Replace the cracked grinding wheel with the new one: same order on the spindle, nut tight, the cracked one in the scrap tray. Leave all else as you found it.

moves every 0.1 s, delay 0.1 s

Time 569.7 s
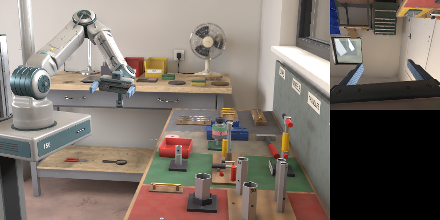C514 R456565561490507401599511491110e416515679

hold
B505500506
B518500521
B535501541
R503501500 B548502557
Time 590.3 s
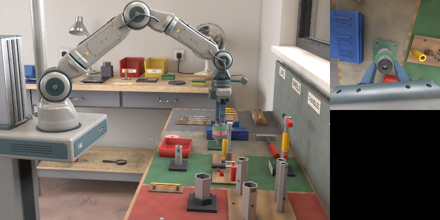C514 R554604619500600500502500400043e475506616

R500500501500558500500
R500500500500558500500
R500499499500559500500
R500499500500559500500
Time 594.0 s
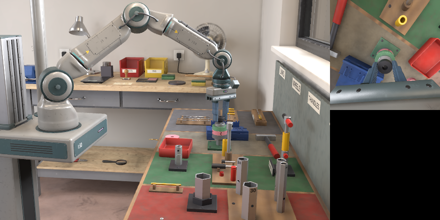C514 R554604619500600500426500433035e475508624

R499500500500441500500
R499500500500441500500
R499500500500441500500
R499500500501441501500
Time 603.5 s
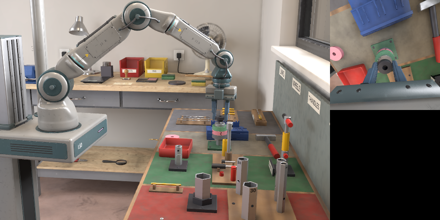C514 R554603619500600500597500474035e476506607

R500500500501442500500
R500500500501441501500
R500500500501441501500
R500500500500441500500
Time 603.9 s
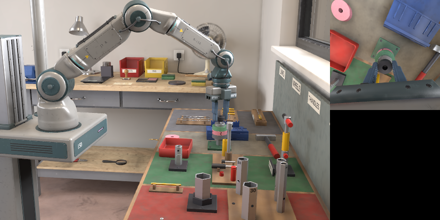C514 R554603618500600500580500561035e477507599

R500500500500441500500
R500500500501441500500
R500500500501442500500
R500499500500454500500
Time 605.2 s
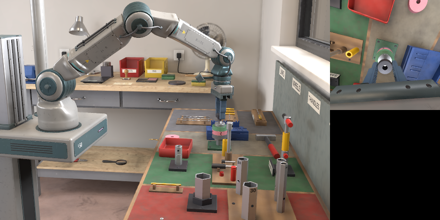C514 R554600619500600500479500598035e477508590

R496490509500512500500
R493497519500524500500
R489505529500534500500
R488510533499541500500
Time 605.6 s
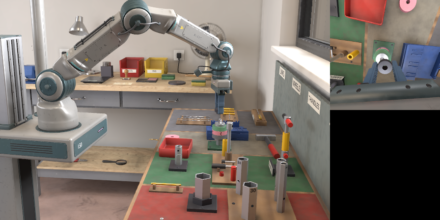C514 R552597623500600500501500600035e476505595

R487512535499544500500
R486512536500545500500
R486512536500545500500e496497533
R486512535500545500500
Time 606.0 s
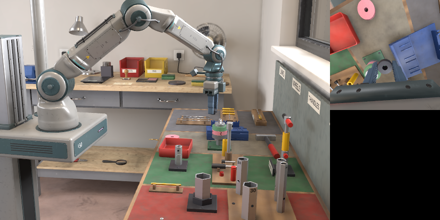C514 R548601636500600500551500586035e475504604

R487513536500545500500
R487513535500545500500
R487513535500545500500
R486513536500545500500
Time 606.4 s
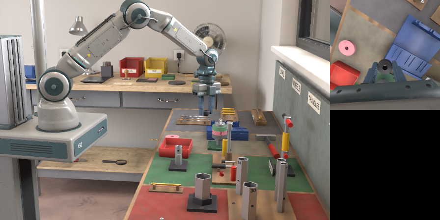C514 R543606650500600500592500540035e474504617

R486513536499545500500
R487512535499545500500
R487512535500545500500
R487514534500545500500
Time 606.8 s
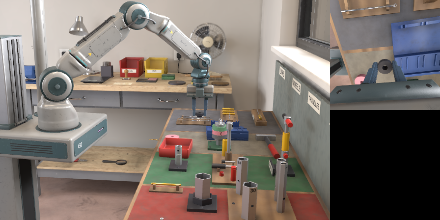C514 R537612667500600500596500472035e471507633

R488518530500545500500
R491522525500543499500
R494528516500534499500
R497531508500523500500
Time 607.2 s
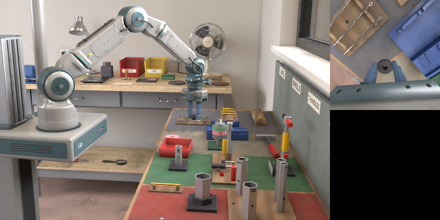C514 R533619677500600500568500427035e469510642

R499527502500511500500
R500518500
hold
R500502499
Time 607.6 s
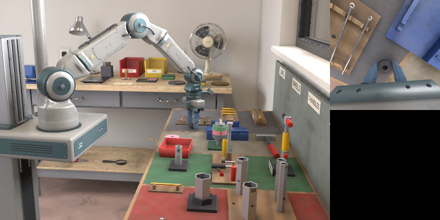C514 R532630680500600500551500414035e471516647

hold
R500500500
hold
R500500500500501500513
hold
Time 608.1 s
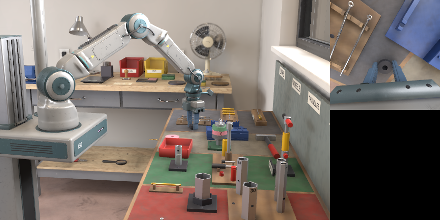C514 R532630680500600500551500414035e471516647

hold
hold
R500493500
R500480499e493490499
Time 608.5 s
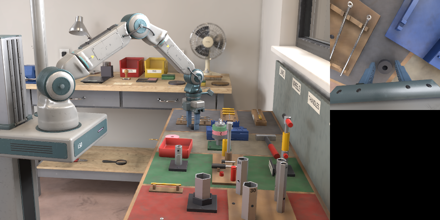C514 R532630679500600500550500414048e471517647

R501468493501501498500e487479494
R504462483502505495503
R508465469503509492504
R510473455503510490500
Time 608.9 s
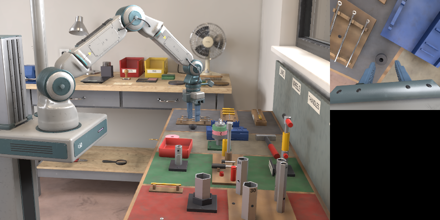C514 R533617675505600502547499412052e466509645

R511481447503510490500
R513484445503510490500
R513485446503510490505
R512484446503510490500
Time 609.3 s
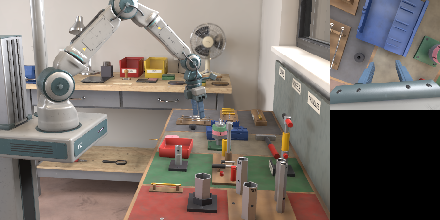C514 R538609655519598504534498406057e461498634

R512483445504510490500
R513483445504510490500
R514486447503510490504
R516490451503510490500
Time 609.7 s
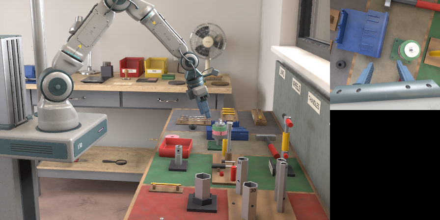C514 R543603633534594506520499402061e458490622

R519499462503509492500
R523509475
R522516489
R519516498
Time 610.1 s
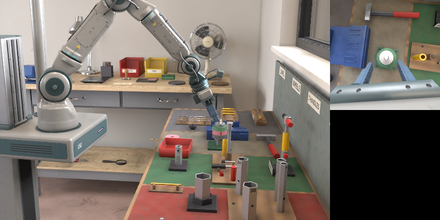C514 R551604619542591505510501401061e459490614

R512511501
R505505501
R501502500500500499500
hold
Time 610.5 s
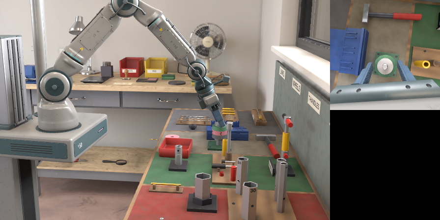C514 R555608619542590505510500401061e465495613

hold
R500500500500500500460
R500499500500500500460
R500499500500500500460
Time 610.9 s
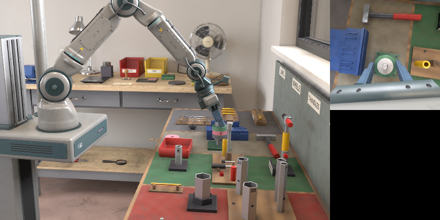C514 R555608619543590505510500401040e465495613

R500500500500500500490
R500498500500500500490
R500489500500500500490
R500478500
R500474500
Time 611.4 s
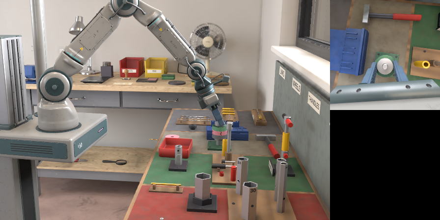C514 R555606619543590505510500401040e464494613

R499478500
R500488500
hold
hold
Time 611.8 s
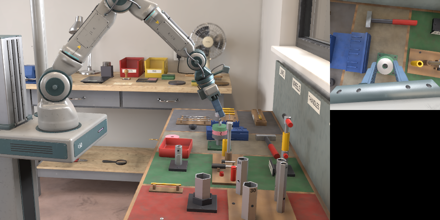C514 R555598619543590505510500401040e460491613

hold
R489498507500499500500
R476498515500498500500
R463501525500496500500
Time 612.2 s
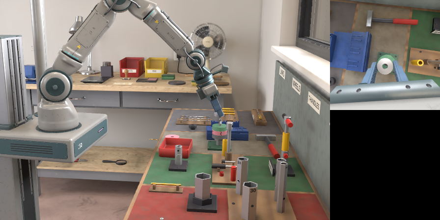C514 R553598620543590505511500401040e460490614

R457509528500495500500
R460524527500494500500
R466539522500494501500
R476550516500494501500
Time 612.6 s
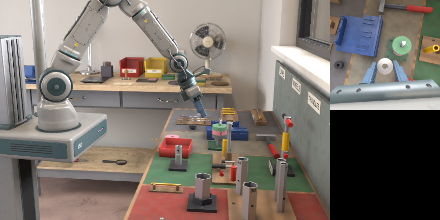C514 R537604631543590508518500402040e452486617

R484553510500495500500
R490547506500497500500
R494539503500498500500
R498526502
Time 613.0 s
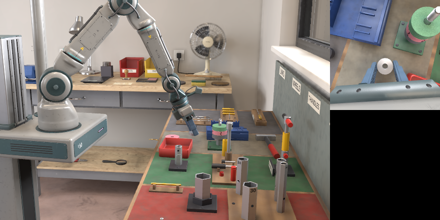C514 R531625635542590510524500403040e465495618

R499517500
R500507500
hold
R500501500
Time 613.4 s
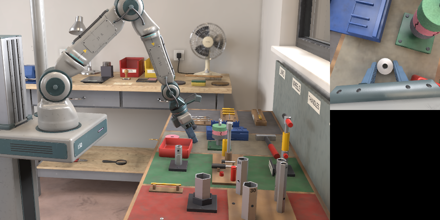C514 R530630635542590511524500403040e468498618

hold
hold
R500500500
hold
hold
hold
R500500500500500500513
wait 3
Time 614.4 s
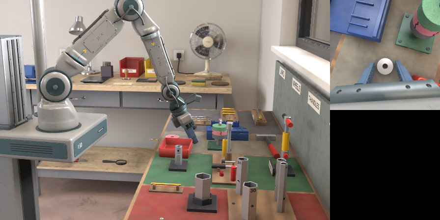C514 R530630635542590511524500403053e468498618

R500495499
R500484499
R503471497500501500509
R508460491500503500500
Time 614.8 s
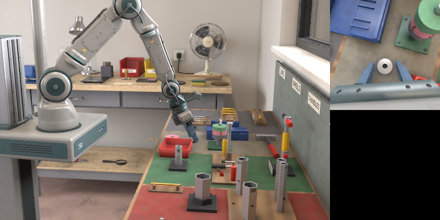C514 R531626635542590511524500403062e466497618

R515457483500506500509
R524461473500507500500
R530470469500507500508
R534480469500507500500
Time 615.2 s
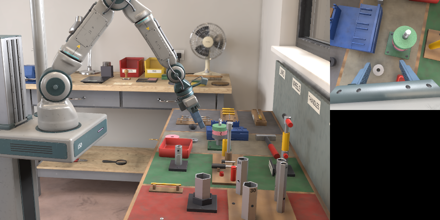C514 R539609626543590507516500401079e457489615

R533490475500506500500
R530502485
R526511493
R521515499
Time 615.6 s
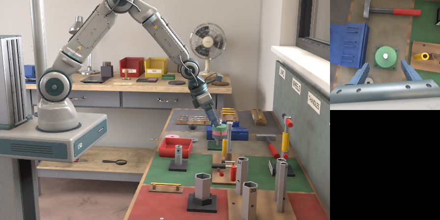C514 R551608618543590505511500401079e463493612

R514512501
R506506501
hold
hold
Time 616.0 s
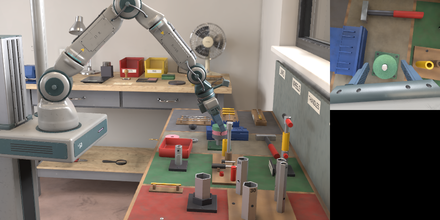C514 R555611619543590505511500401079e467497613

R500500500
R500500500500501500460
R500500500500501500460
R500500500500500500460
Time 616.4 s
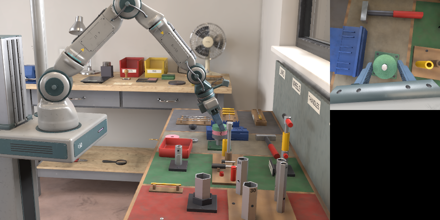C514 R555611619543590504510500400058e467497613

R500500500500500500490
R500499499500500500490
R500492500500500500490
R500483500
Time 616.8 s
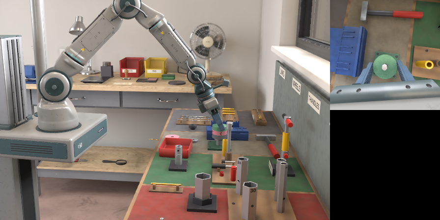C514 R555610619543590504510500400058e467496613

R500475500
R500472500
R500475500
R500481500
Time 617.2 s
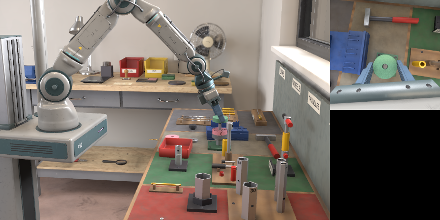C514 R555601619543590504510500400058e463493613

R500489500
R500495500
hold
hold
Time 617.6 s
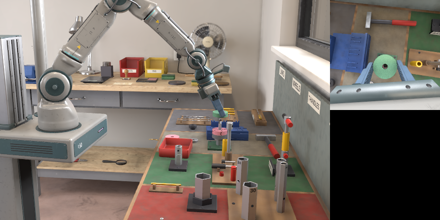C514 R555597619543590504510500401058e460491613

R493500509500498500500
R486499520500497500500
R478498533500495500500
R473498540500494500500
R469499544500493500500
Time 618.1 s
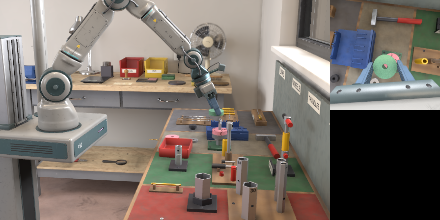C514 R549597628543590506515500401058e455488617

R468501545500492500500
R469508544500491500500
R472518541500491500500
R477531533500492501500
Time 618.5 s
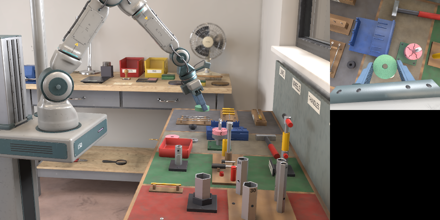C514 R537599646542590511526500403058e450486624

R482542526500492501500
R487548518501492500500
R491548513501493500500
R494541507500496500500
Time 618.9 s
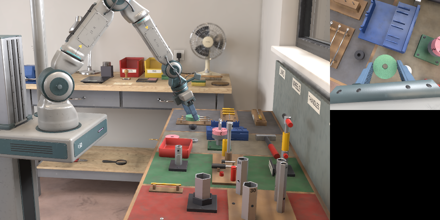C514 R531613655540590515535500406058e456491627

R497533504500498500500
R498522502
R499514500
R500506500
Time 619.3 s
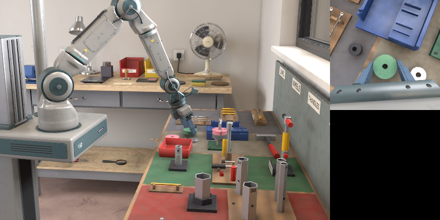C514 R529628657539590517539500408058e465499630

hold
hold
R500501499500500500513
hold
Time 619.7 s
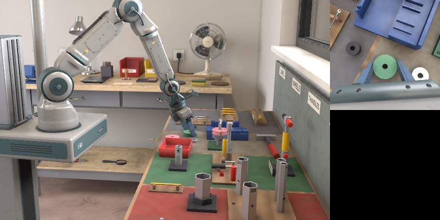C514 R529629658540590517539500408058e466500630

hold
hold
R500492500
R500479500
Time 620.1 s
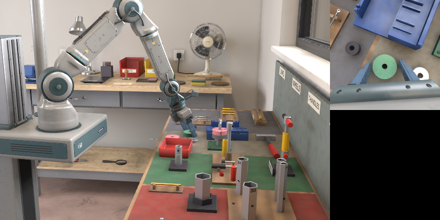C514 R529630657540590517539500408071e466500630

R503467493500502500500
R508461481500506500503
R515466466500509500504
R521475455500511501500
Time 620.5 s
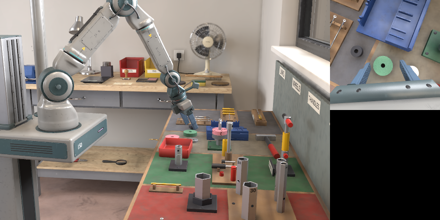C514 R530619654540590516536500407074e459493627

R524484447499511501500
R525487445499511501500
R525489448500511501504
R526492452500511500500
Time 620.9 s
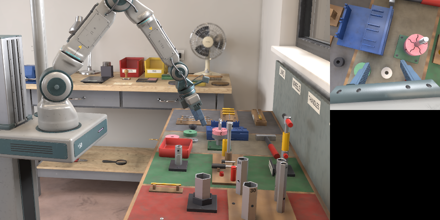C514 R540610632541591508520500402079e459490616

R527501463500508500500
R527510477500505500500
R524516490
R520517498
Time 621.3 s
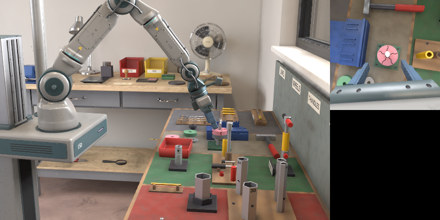C514 R549610619541591505510500401079e464494612

R513512501
R506506500
hold
hold
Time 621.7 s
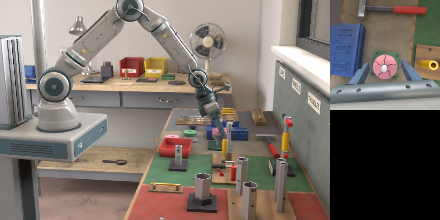C514 R555615618541591504510500400079e469499612

hold
R500500501
R500500501500500500460
R500500501500500500460
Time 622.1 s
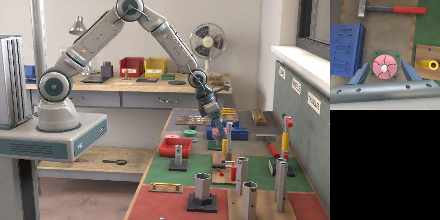C514 R555615619541591504510500400079e469499612

R500500500500500500460
R500500500500500500490
R500498500500500500490
R500491500500500500490
R500482500
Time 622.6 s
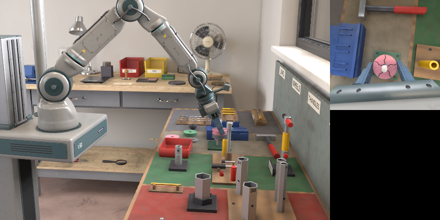C514 R555615619541591504510500400058e469499612

R500475500
R500473500
R500473500
R500475500
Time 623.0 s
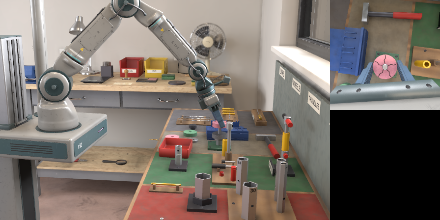C514 R555607619541591504510500400058e465495612

R500479500
R500485500
R500492500
R500497500
